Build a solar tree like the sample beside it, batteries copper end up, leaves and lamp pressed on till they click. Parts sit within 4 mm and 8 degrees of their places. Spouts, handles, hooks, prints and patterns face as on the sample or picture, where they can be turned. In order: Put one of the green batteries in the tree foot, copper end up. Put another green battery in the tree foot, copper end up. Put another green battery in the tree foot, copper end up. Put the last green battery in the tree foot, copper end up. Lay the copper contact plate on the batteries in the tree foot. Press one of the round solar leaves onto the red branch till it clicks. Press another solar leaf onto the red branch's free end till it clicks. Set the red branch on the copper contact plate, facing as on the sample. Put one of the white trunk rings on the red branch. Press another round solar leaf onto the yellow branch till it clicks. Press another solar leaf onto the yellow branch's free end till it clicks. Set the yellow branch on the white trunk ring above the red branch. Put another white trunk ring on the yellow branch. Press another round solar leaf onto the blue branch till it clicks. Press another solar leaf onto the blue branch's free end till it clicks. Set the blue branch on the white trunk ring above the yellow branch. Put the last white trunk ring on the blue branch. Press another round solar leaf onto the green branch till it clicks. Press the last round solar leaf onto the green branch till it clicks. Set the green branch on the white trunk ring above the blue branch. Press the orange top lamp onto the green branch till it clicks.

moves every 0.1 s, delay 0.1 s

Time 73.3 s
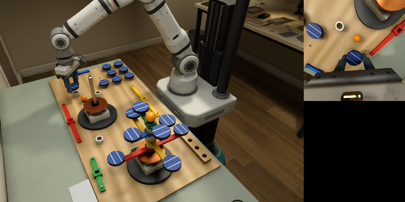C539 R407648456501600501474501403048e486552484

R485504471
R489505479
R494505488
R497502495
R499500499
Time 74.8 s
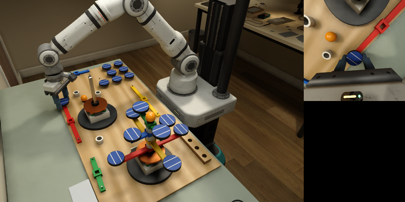C539 R401657444500600500474500403048e479559478

hold
R500508500
hold
hold
R500504500
R500501500
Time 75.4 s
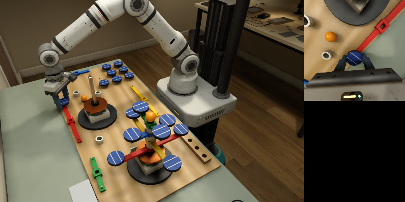C539 R401657444500600500474500403048e479559478

R500500500
hold
hold
R500500500500500500514
hold
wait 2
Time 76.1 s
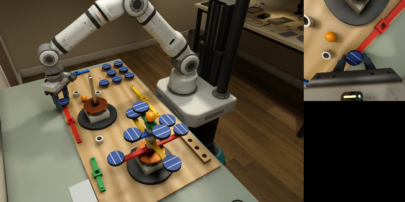C539 R401657444501600500474500403060e479559478

hold
hold
R500495501
R500485501
R507478507
R518477519
